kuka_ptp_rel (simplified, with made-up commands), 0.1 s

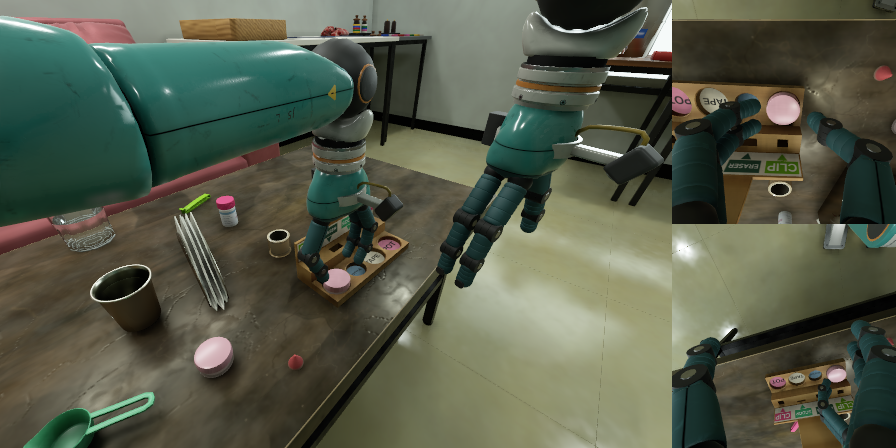R joints -11 147 -11 143 43 -19 14, 271 -346 138, -1 0 -100, -1 100 0, 126, tips 0 -75 146, 12 74 147, -12 74 147. L joints 93 -15 -52 45 -143 90 173, 416 -232 60, -1 0 -100, -21 98 0, 46, tips 0 32 145, 12 -31 146, -12 -31 146. Torso joints 278. Base. Head -34 34. Camera 158 -50 337, 69 -47 -56, -56 -83 0

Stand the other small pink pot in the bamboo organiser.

R: PTP_REL {A1 0.28, A2 0.11, A3 -0.22, A4 0.07, A5 0.05, A6 0.13, A7 -0.02}
L: PTP_REL {A1 -0.38, A2 -0.32, A3 1.29, A4 1.19, A5 -1.37, A6 1.47, A7 -0.03}
L: GRIP(46.4)
